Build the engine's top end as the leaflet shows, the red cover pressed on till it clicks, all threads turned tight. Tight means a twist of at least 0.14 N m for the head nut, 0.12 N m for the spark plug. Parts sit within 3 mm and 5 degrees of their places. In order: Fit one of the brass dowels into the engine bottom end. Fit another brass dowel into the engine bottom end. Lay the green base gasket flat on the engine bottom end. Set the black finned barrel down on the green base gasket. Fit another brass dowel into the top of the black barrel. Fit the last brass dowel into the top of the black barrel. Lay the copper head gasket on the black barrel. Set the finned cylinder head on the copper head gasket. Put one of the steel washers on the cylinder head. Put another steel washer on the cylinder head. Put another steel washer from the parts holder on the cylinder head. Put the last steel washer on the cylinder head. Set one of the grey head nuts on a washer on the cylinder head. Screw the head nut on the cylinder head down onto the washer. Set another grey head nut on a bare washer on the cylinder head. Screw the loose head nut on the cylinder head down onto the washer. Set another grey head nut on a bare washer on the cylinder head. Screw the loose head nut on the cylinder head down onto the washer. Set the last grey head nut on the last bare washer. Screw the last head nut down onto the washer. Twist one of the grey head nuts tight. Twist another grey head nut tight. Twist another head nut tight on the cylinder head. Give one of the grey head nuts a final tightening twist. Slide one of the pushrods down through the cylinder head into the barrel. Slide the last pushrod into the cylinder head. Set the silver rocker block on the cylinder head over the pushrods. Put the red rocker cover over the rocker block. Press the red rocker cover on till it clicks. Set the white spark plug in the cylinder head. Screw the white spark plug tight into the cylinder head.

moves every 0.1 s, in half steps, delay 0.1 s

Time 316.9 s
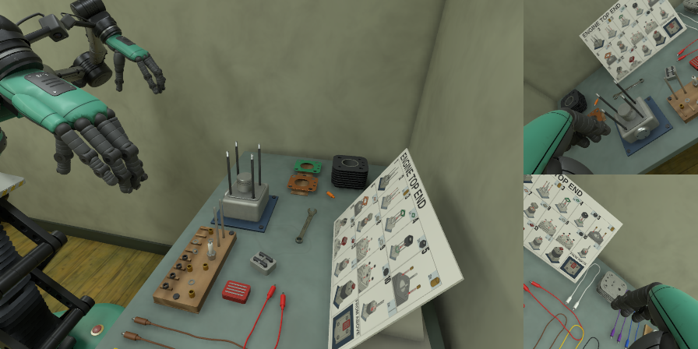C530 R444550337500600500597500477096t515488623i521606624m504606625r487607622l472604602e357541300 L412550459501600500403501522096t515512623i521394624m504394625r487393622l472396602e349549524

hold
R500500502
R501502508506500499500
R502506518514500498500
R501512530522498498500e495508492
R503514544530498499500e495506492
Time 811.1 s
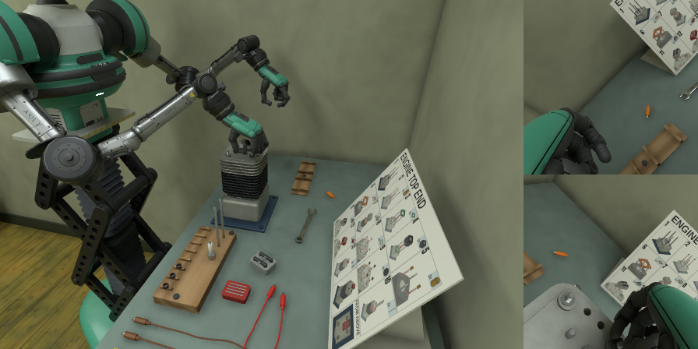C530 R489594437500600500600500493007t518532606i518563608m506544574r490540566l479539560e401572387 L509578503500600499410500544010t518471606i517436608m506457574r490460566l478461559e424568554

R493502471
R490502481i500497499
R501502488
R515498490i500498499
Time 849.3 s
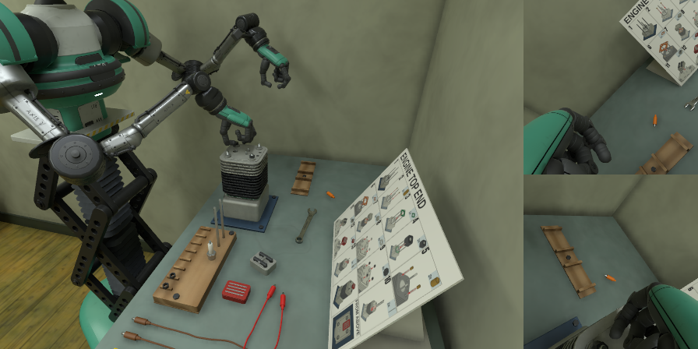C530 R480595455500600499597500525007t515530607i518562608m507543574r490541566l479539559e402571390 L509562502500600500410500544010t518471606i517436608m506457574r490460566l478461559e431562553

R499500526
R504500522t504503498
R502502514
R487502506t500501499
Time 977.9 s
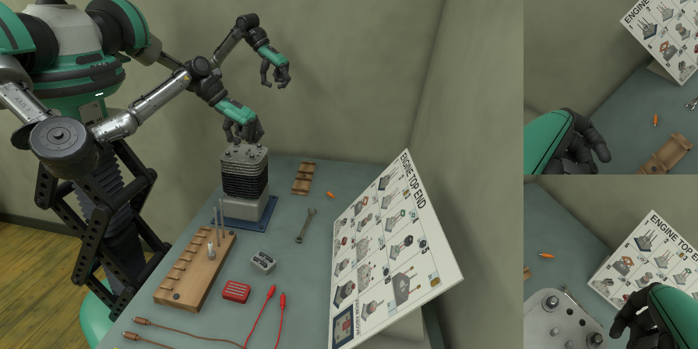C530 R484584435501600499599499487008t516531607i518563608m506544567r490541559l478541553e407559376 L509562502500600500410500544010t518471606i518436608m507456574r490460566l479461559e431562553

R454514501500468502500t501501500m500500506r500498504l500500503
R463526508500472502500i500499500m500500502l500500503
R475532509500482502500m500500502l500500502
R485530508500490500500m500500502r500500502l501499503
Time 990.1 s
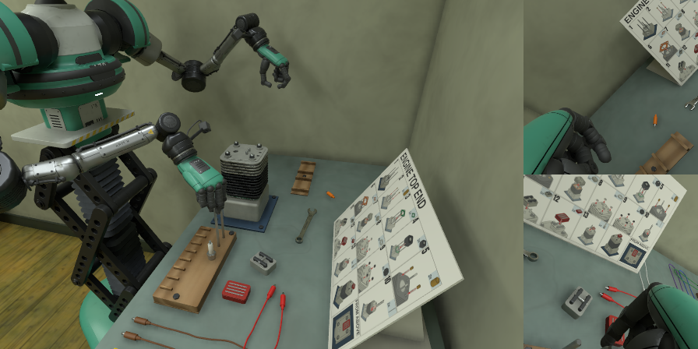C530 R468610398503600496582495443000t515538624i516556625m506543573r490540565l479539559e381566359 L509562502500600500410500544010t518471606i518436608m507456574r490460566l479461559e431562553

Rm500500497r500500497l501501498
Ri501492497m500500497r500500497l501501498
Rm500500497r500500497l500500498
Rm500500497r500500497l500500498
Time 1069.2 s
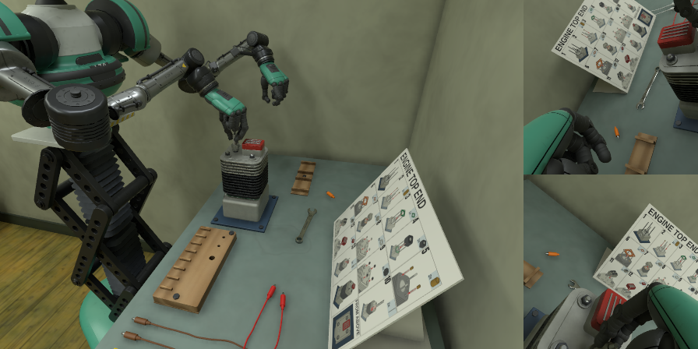C530 R478583448500600499596500471002t514537624i524553625m506556626r490543556l478542551e417545379 L506577505500600502443498582010t518471606i518436608m507456574r490460566l479461559e426564556

Rt503513496i498494498
Rt504515495i498493498m500490495
Rt503514495m500491496
Rt501505499i499497499m500496499
Rt499499500i500500499m499500500
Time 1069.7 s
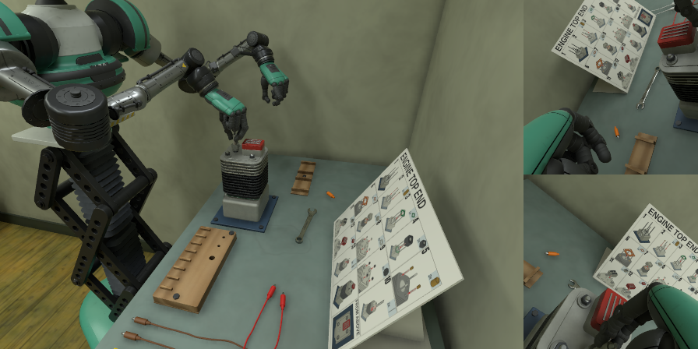C530 R478583448500600499596500471002t514537624i524553626m506555626r490543556l478542551e417545379 L506577505500600502443498582010t518471606i518436608m507456574r490460566l479461559e426564556

Rt500498500i500501500m500501500
Rt500498500i500502500m500502500
Rt500498500i500502500m500503500
Rt500496500i500505499m500505499
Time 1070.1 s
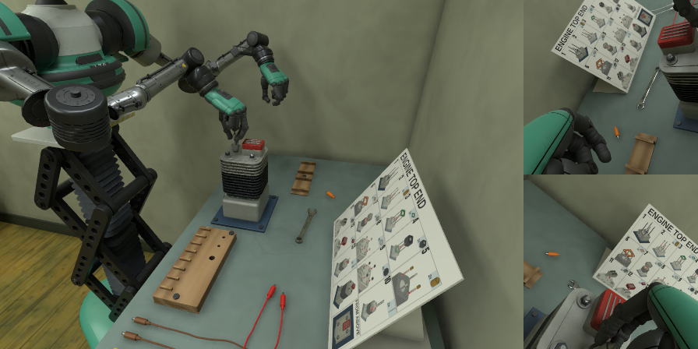C530 R478583448500600499596500471006t514535624i524556626m506557626r490543556l478542551e417545379 L506577505500600502443498582010t518471606i518436608m507456574r490460566l479461559e426564556

Rt501497500i500507499m500506499r500499502l500500503
Ri499508500m500504500r500498506l501498505
Rt501499500i499504501m500501500r500498504l501497505
R500500500500498500500i500500501r500498506l501498505
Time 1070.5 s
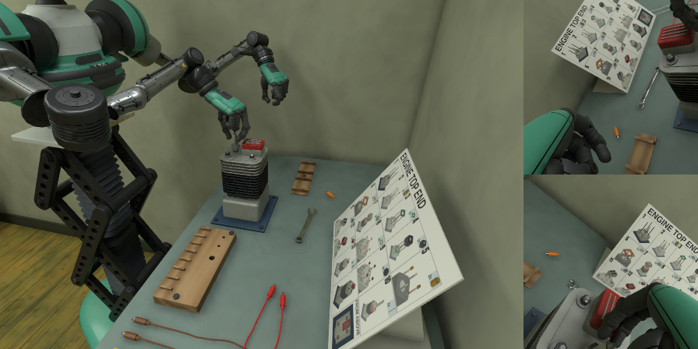C530 R478583448500600499596500471016t514532624i524563625m506563626r490542559l478541554e417545379 L506577505500600502443498582010t518471606i518436608m507456574r490460566l479461559e426564556

R500500500500464500500m501500500r500499505l500500503
R500500498500418502500l500500502
R498498496500390502500l500500502
R498498496502384500500r500500501e467478439
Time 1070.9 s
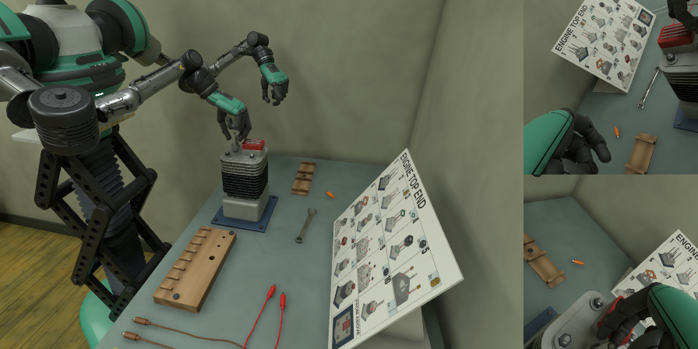C530 R478583448499600498600501508016t515531624i524562626m507563626r490540565l478539558e414544373 L506577505500600502443499582010t518471606i518436608m507456574r490460566l479461559e426564556

R500498498502388500500l501500501
R502498500502394500500e494472479
R502498502502396500500
R504496500502398500500
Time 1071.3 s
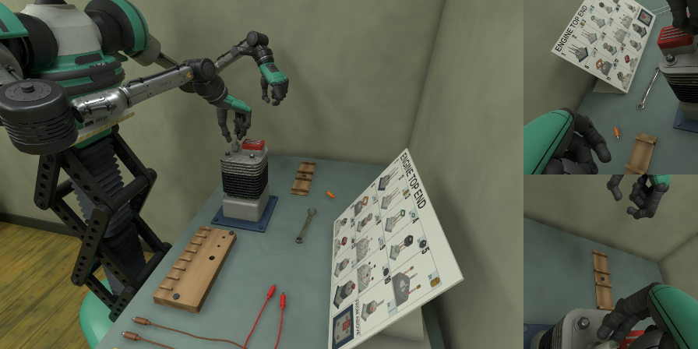C530 R477583447499600498565502576016t515531624i524562626m507563626r490540566l479539560e410539365 L506577505500600502443498582010t518471606i518436608m507456574r490460566l479461559e426564556

R502498500502396500500
R502500500502392500500
R500500500502386500500
R500500502500382500500e555472601
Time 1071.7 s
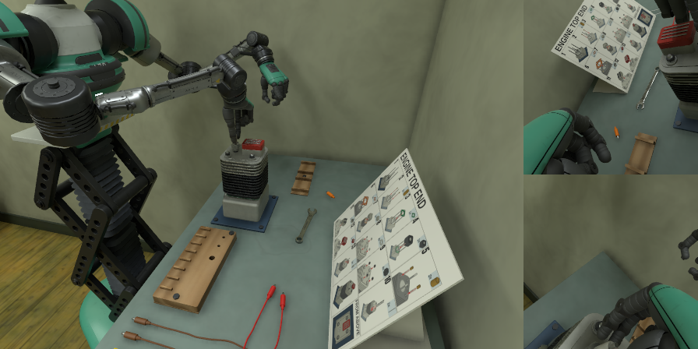C530 R478583447500600499494501600016t515531624i524562626m507563626r490540566l479539560e415539373 L506577505500600502443498582010t518471606i518436608m507456574r490460566l479461559e426564556

R500498502500396500500
R500496502500438500500
hold
hold
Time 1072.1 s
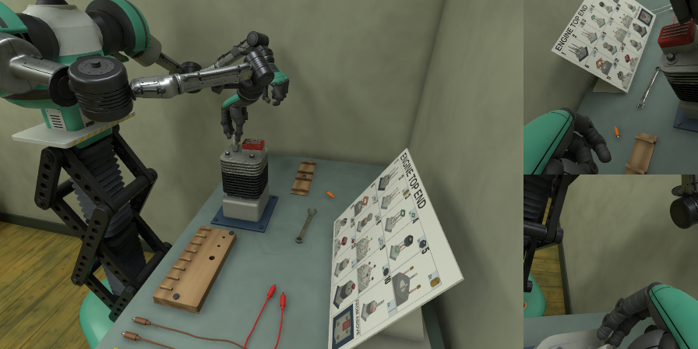C530 R478583448500600500440499580016t515531624i524562626m507563626r490540566l479539560e424535391 L507577505500600502443499582010t518471606i518436608m507456574r490460566l479461559e426564556

hold
hold
R500500500498500500500
R502502502
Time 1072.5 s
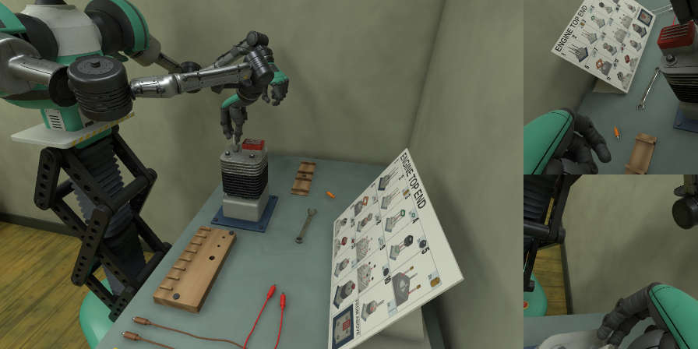C530 R478583447500600500440500580016t515531624i524562626m507563626r490540566l479539560e424535391 L506577504500600502443498582010t518471606i518436608m507456574r490460566l479461559e426564556

hold
hold
hold
Rt500504500i500495500m500495500
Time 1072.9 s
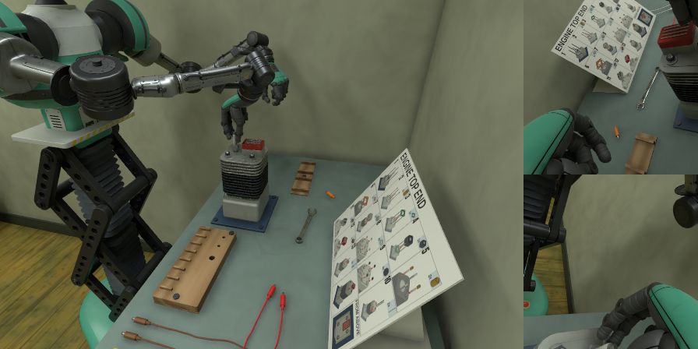C530 R478583447500600499440500580016t515531624i524562626m507563626r490540566l479539560e424535391 L506577505500600502443498582010t518471606i518436608m507456574r490460566l479461559e426564556

R500500500t500505500i500494500m500494500
Ri500494500m500494500
Rt500505500i500493499m500494499
Rt500499500i500494500m500494500
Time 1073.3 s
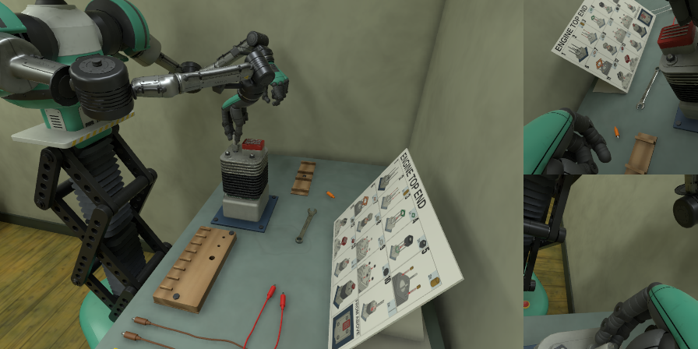C530 R478583447500600499440500580007t515535625i524556626m507557626r490540566l479539560e424535391 L506577505500600502443498582010t518471606i518436608m507456574r490460566l479461559e426564556

Rt501504499i499498499m499497499
Rt501510496i498497498m499496497r500500498l500500498
Rt502517494i498496497m499494496r500500497
R500500500500514500500t501513495i499496498m500495497l501500497
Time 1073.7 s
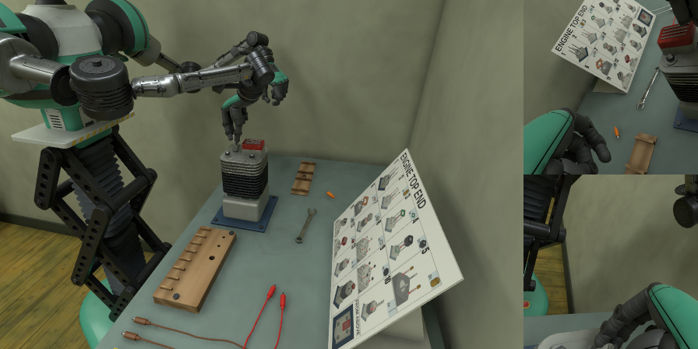C530 R478583447500600499440500580004t515536624i523554625m506556625r490540565l479539559e424535391 L506577505500600502443499582010t518471606i518436608m507456574r490460566l479461559e426564556

R500498500500556500500t501511496r500500497
R500498500500596498500r500500497l501501498e459518400
R498498500502614498500t501510497l500500498
R498498500502614500500m499494497r500500497l500500498
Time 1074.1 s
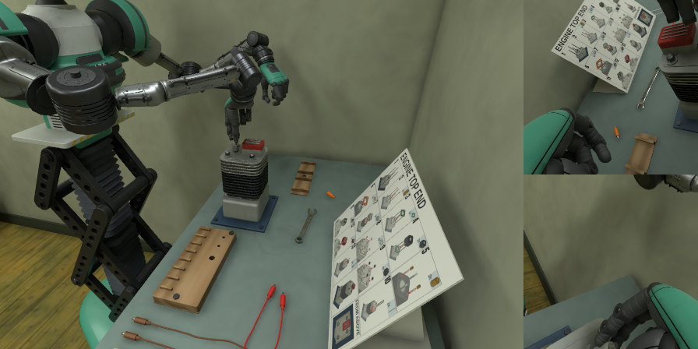C530 R478583447500600498482502598003t514537623i524554625m507556625r490540561l479540556e420537380 L506577505500600502443499582010t518471606i518436608m507456574r490460566l479461559e426564556

R500498500502608500500t502512496i498495498m499493496l500500498e458488428
R500498502502604500500t503514496i498494498m499491496r500501497l500501498e468490451
R500498502502602500500t503514495l500501498e475516475
R500498502502602500500t503515495i498493497r500501498l500501498
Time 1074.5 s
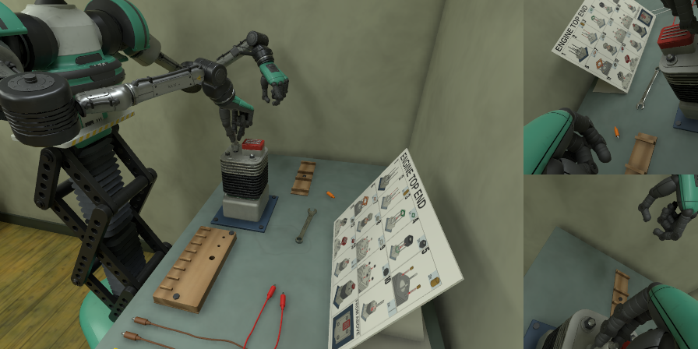C530 R478584447499600499556501583002t514538624i523554625m506556625r490540558l478540553e411536365 L506577505500600502443499582010t518471606i518436608m507456574r490460566l479461559e426564556

R500498502500606500500m500491496r500501498
R502498502500612500500
R502498502500616500500
R502498500500618500500r500502499l500501499
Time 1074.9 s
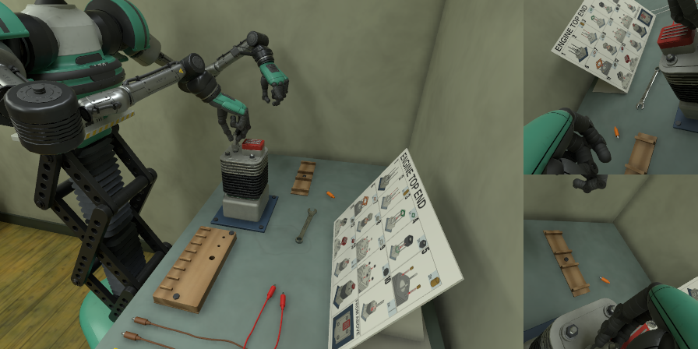C530 R478584448499600500598501521002t514538624i523554625m506556625r490541556l478541552e411540367 L506577505500600502443498582010t518471606i518436608m507456574r490460566l479461559e426564556

R502498500500590498500
R500496500498546498500
hold
hold
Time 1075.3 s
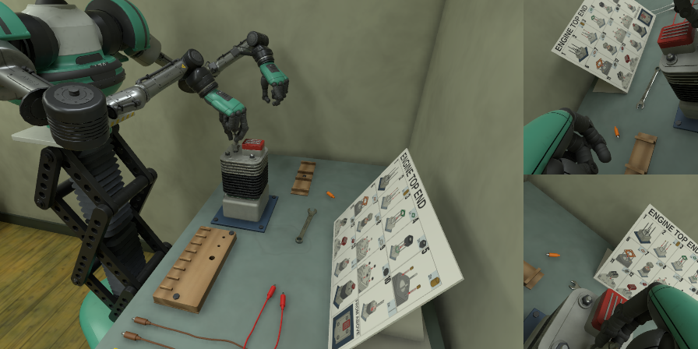C530 R478584448501600500596499471002t514538624i523553625m506556626r490543555l478542551e417544378 L506577505500600502443498582010t518471606i518436608m507456574r490460566l479461559e426564556

Rt503510497i499495499m500493497
hold
Rt502507498i499497499m500495498
Rt500502499i500499499m500498499
Rt499500500i500501499m500501500
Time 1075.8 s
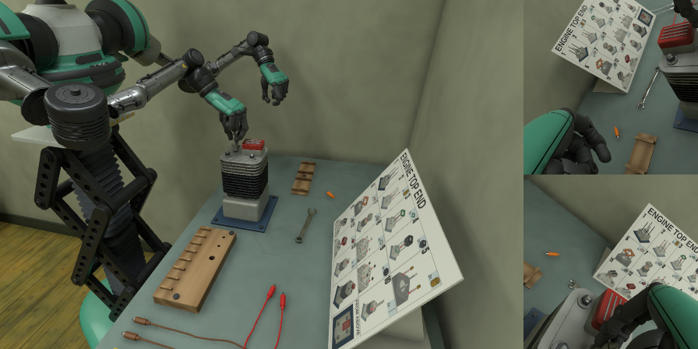C530 R478583448500600499596499471003t514537624i523554625m506556626r490543555l478542551e417544379 L506577505500600502443498582010t518471606i518436608m507456574r490460566l479461559e426564556

Rt500499500i500501500
Rt500499500i499502500m500502500
Rt500498500i499502500m500503500
Rt501496499i500506499m500506499r500499502l500499501
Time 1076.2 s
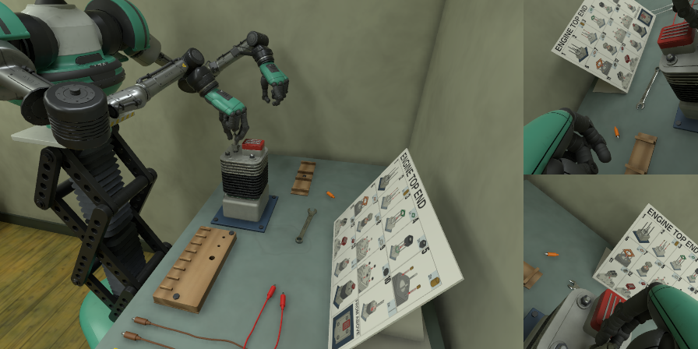C530 R478583448500600499596499471008t513535624i523557625m506559626r490543555l478542551e417544379 L506577505500600502443498582010t518471606i518436608m507456574r490460566l479461559e426564556

Rt501496500i500507500r500498504l500498504
Rm500503499r500498507l501497504
Ri500502501r500500505l501499505
R500500500500490502500t501500500r500499503
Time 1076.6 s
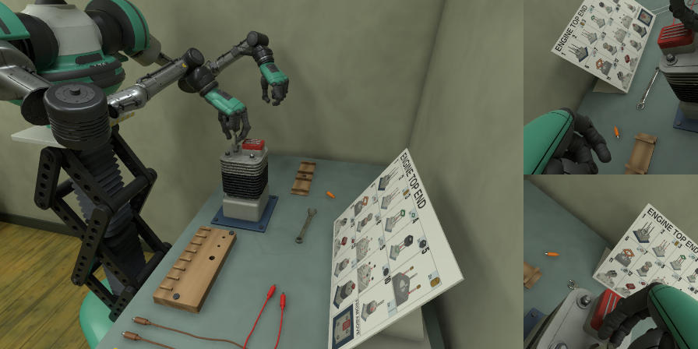C530 R478583448500600499596499471017t514531624i523563625m506563625r490541561l478539554e417544379 L506577505500600502443498582010t518471606i518436608m507456574r490460566l479461559e426564556

R500500500500448502500r500500502l500500503
R500500498500408500500r500500502e468482433
R500500496500388500500r500500502l500500502
R498500496500384500500r500500502
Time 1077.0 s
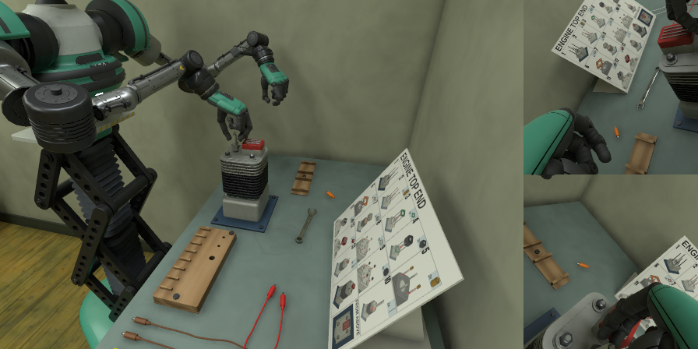C530 R478583448499600499599501514017t515531624i523563626m506563625r490541564l478539558e414542372 L506577505500600502443499582010t518471606i518436608m507456574r490460566l479461559e426564556

R500498498502390500500l501500501e484474464
R502498500502398500500r500499501
R502498502502400500500
R502498502502400500500
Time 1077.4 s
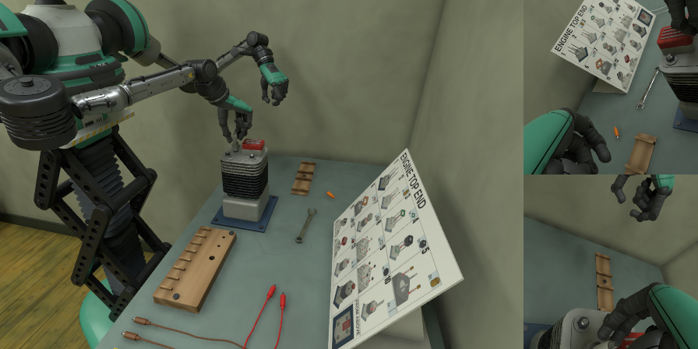C530 R478584447499600498562502579017t515531624i523563626m506563625r490540565l479539559e410537364 L506577505500600502443498582010t518471606i518436608m507456574r490460566l479461559e426564556

R500500500502396502500
R500500500500390502500
R500500502500384500500e550486589
R500500502500382500500
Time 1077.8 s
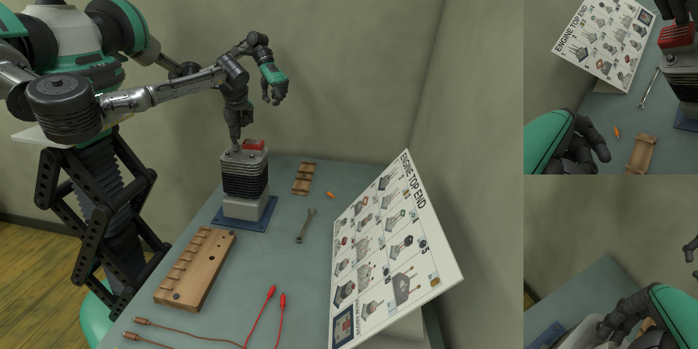C530 R478583447499600499490501600017t515531624i523563626m506563625r490540566l479539559e416539374 L506577504500600502443498582010t518471606i518436608m507456574r490460566l479461559e426564556

R500498502500404500500
R498498502500448500500
hold
hold
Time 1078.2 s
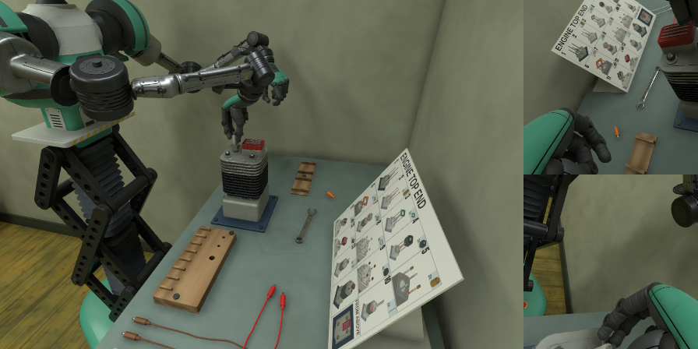C530 R478583448500600500440500580017t515531624i523563626m506563625r490540566l479539559e424535391 L507577505500600502443499582010t518471606i518436608m507456574r490460566l479461559e426564556

R500500496
hold
Rt500504501i500494500m500496501
hold
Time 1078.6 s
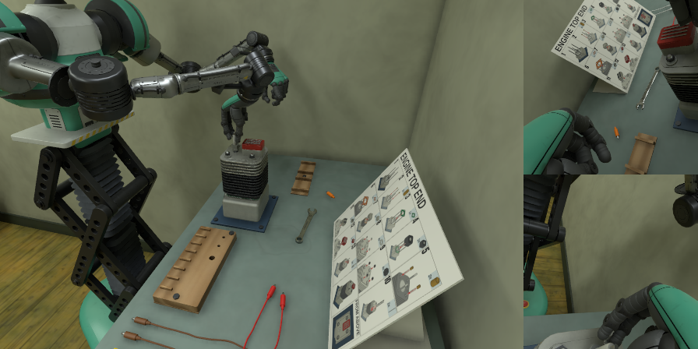C530 R478583447500600500440500580016t515531624i523562626m506563625r490540566l479539559e424535391 L506577505500600502443498582010t518471606i518436608m507456574r490460566l479461559e426564556

Rt500505500i500494500m500495500
Rt500506500i500494500m500494500
Rt500502500i500494500m500494500
Rm500495500
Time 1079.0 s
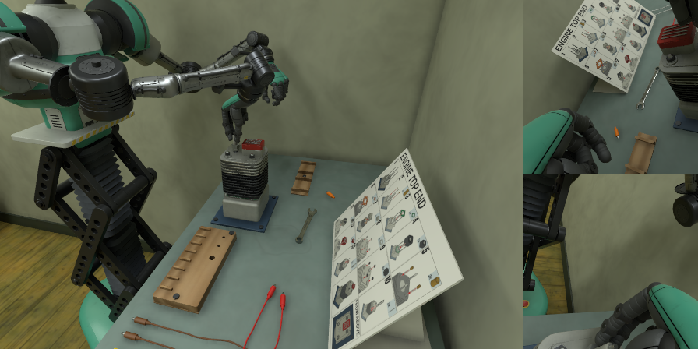C530 R478583447500600500440500580005t515535625i524555626m506557626r490540566l479539559e424535391 L506577505500600502443498582010t518471606i518436608m507456574r490460566l479461559e426564556

Rt501508497i499496498m500497498
Rt501515494i499495497m500495496r500501498l500500498
Rt502521492i498493496m499493495r500500497
Ri498492497l501500497
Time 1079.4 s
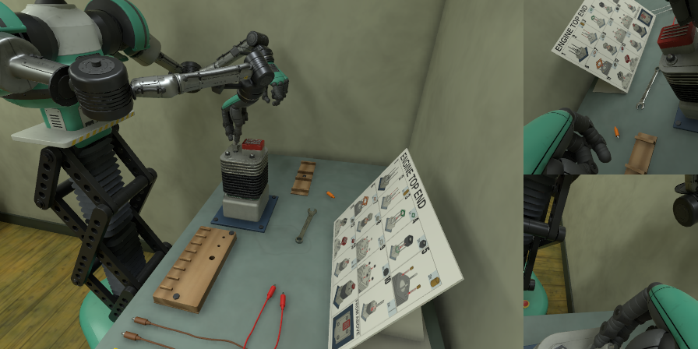C530 R478583447500600499440501580003t515537624i524553625m507556625r491540565l479539558e424535391 L506577505500600502443499582010t518471606i518436608m507456574r490460566l479461559e426564556

R498498500500520500500t502518494m499492496r500500497e495500476
R498498500500564500500i498492497r500500497l501500498
R498498500500600500500l500500498e459514398
R498498500502614498500r499500497l500500498
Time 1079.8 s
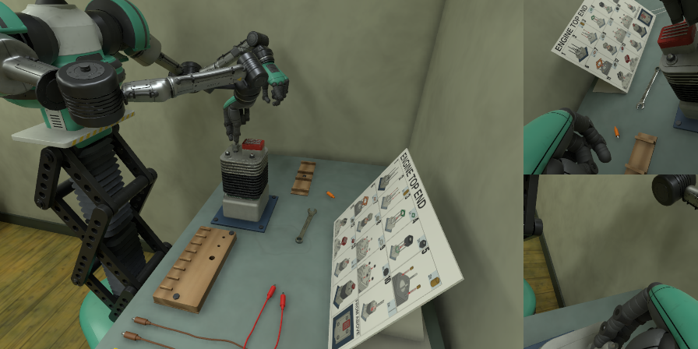C530 R478583447500600499466501594001t514538624i524553625m506556625r491540561l480539555e422536385 L507577505500600502443499582010t518471606i518436608m507456574r490460566l479461559e426564556

R500498500502612498500
R500498502502606500500r500501497l500501498
R500498502502600500500
R500498502502600500500e479508476
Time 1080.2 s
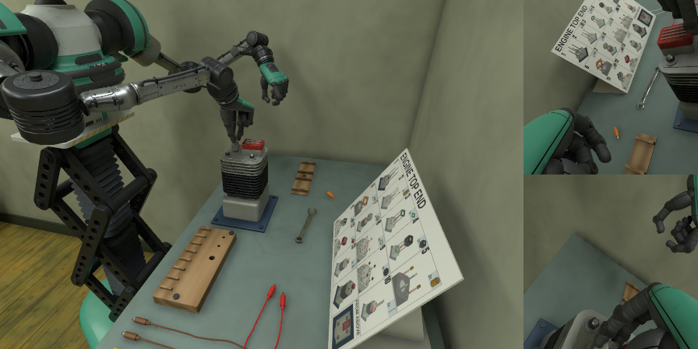C530 R478584447500600499542501591001t514538624i524553625m506556625r490540558l479540553e413536367 L506577505500600502443499582010t518471606i518436608m507456574r490460566l479461559e426564556

R500498502502602500500r499501499l500501499
R500498502502606500500
R502498502500612500500
R502498502500618500500t504516494i497492497m500491496r500501499l500501499
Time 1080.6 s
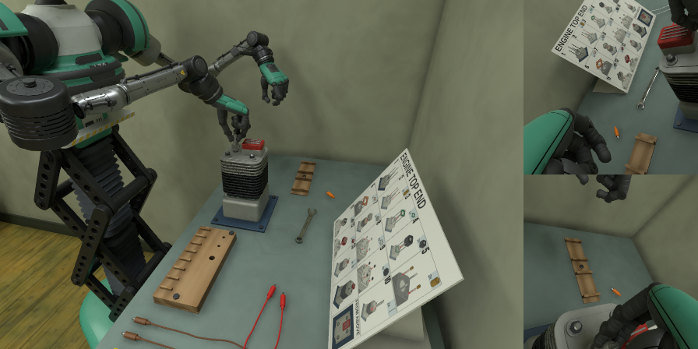C530 R478584447500600500592500539001t514539624i524553625m506556625r490541557l478541552e410538365 L506577505500600502443498582010t518471606i518436608m507456574r490460566l479461559e426564556

R502498502500618500500
R502498500500586500500
R502498500498540500500
hold
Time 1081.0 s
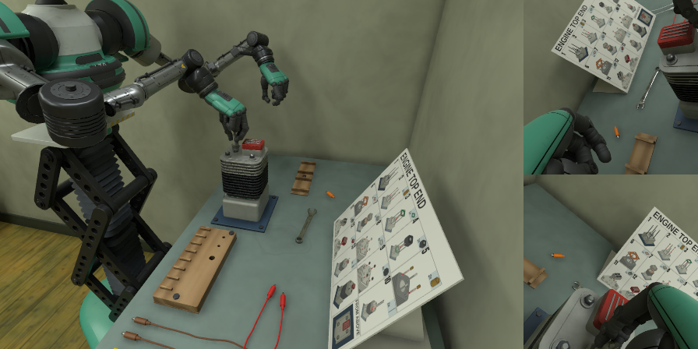C530 R478584448500600500596500472001t514538624i523553626m506556625r490542556l478542551e417542377 L506577505500600502443498582010t518471606i518436608m507456574r490460566l479461559e426564556

hold
Rt503511497i499494498m500494498r500501500
Rt501503499i500499499m500499499r500501500
Rt500499500i500501500m500501500r500499500
